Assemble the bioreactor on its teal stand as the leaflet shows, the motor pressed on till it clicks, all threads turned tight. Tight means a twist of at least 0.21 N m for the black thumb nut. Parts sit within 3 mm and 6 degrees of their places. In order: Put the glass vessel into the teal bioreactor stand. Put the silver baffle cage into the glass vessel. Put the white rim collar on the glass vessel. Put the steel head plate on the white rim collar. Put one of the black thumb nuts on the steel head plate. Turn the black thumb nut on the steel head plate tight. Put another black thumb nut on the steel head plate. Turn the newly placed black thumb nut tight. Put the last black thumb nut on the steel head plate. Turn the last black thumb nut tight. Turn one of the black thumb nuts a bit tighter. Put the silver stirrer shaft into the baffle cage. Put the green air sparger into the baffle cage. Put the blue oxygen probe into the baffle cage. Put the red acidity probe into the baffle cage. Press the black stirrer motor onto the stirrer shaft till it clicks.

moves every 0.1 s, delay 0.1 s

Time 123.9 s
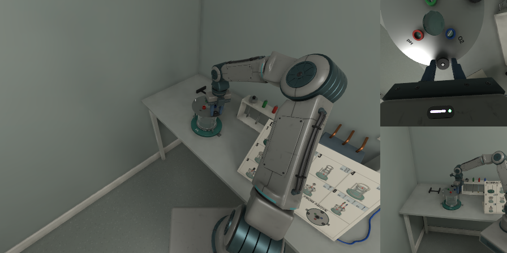C547 R529639398500600500597500526029e564546325

hold
R501500500500504500500
R501500500500523500491
R501500500501544500500
R502499500501556500500
R502499500501558500500
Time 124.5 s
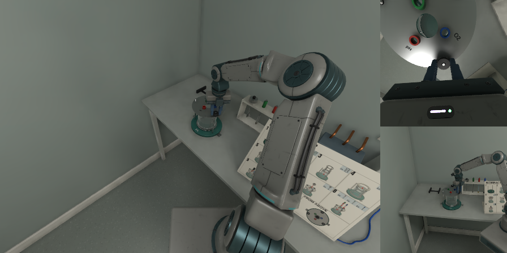C547 R529639398500600500599500487029e560544324

R502499500501558500500
R502499500501559500500
R502499500501559500500
R502499500501559500500
R502498500502559500500
